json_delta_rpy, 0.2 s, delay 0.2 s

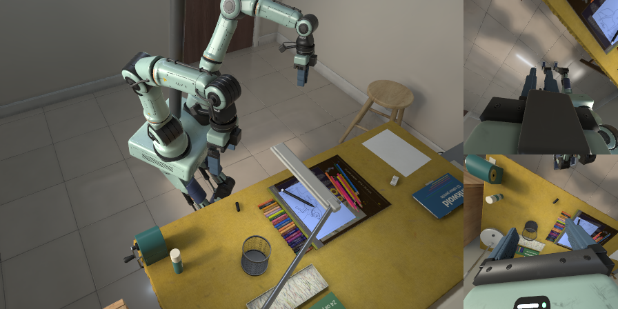R 258 -343 348, 0 0 -100, 0 100 0, 94. L 344 236 270, 13 -6 -99, -12 -99 5, 20. Camera 512 -897 1015, -26 63 -73, 91 40 2

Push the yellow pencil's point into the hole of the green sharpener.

{"left": {"position": {"x": 28.4, "y": -20.7, "z": -25.3}, "rotation": {"roll": -2.2, "pitch": -5.3, "yaw": -4.4}}}
